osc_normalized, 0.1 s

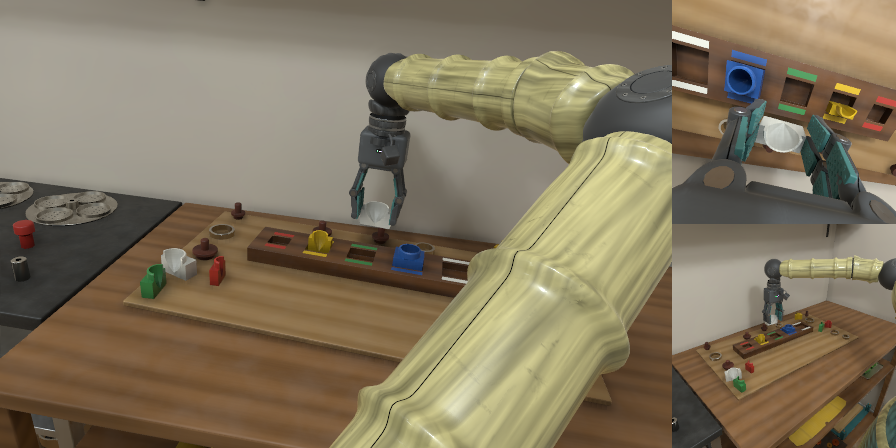R 839 -267 118, 0 1 -100, 8 100 1, 57. Base. Camera 15 -314 461, 90 13 -42, 18 -98 7

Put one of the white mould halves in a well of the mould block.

[-0.041, -0.139, -0.001, 0.001, -0.004, 0.019, 0.09, 0.000, 0.000, 0.000]
